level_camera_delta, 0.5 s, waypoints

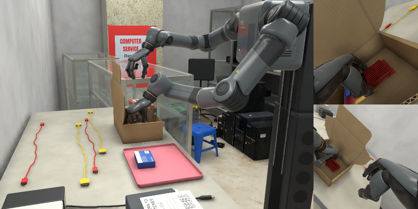R -91 206 1372, 0 100 -1, -89 0 -45, 36, tips 17 21 124, 26 73 125, 6 72 125, -13 40 67. L -92 397 1151, 0 100 -1, 96 0 28, 46, tips 17 -14 124, 26 -77 125, 6 -77 125, -14 -43 56. Base. Camera 419, 0 25 97, 100 0 0

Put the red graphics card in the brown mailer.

R501499500500500500499t500500500i500500500m500500500r500499500 L500499500500500500515t500509500i501491500m500491500r500501504 B500500500
